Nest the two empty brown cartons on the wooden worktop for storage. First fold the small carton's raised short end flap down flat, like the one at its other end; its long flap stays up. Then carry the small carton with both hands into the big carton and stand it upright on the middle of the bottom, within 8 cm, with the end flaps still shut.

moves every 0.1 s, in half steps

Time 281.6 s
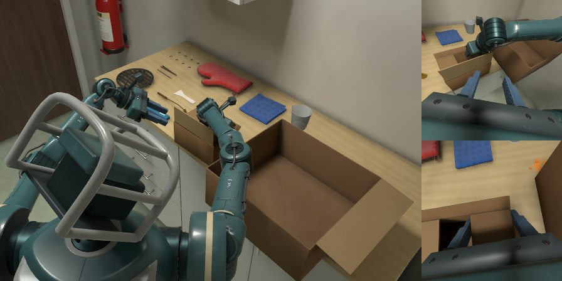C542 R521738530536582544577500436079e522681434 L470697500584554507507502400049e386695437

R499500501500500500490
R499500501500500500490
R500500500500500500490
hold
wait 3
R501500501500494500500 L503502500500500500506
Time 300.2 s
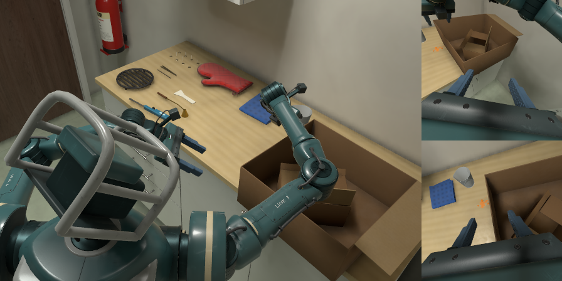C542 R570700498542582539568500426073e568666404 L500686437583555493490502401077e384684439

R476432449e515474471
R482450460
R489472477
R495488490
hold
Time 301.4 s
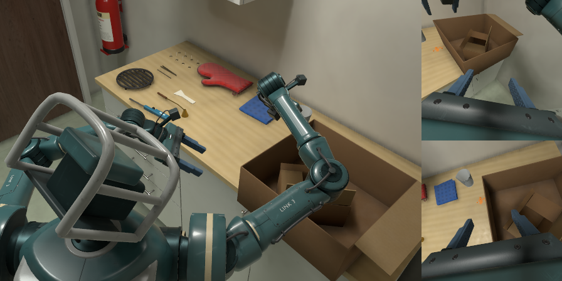C542 R566689489543582538568499426082e570662400 L500686437583555493490502401077e384684439

done
